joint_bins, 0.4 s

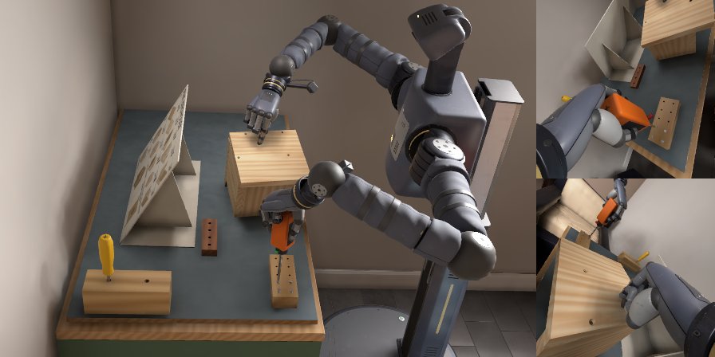R joints 104 45 -101 113 106 -30 -15, 490 -11 212, 18 29 -94, 21 92 32, 0, tips 21 44 80, 17 50 125, 7 43 74, -10 40 66, -22 39 59. L joints 100 94 -83 115 107 -70 -16, 420 388 216, -1 -1 -100, -80 61 0, 36, tips 16 -20 124, 24 -71 125, 6 -71 125, -10 -43 56, -22 -42 51. Torso joints 690. Base. Camera 465 1508 1093, 0 -83 -55, -100 -5 8

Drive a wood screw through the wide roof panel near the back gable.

128 127 128 127 128 128 128 0 128 128 128 128 128 128 128 128 128 128 128 128 128 128 128 124 130 125 129 127 133 126 57 128 128 128 128 128 128 128 128 128 128 128 128 128 128 128 128 128 128 128
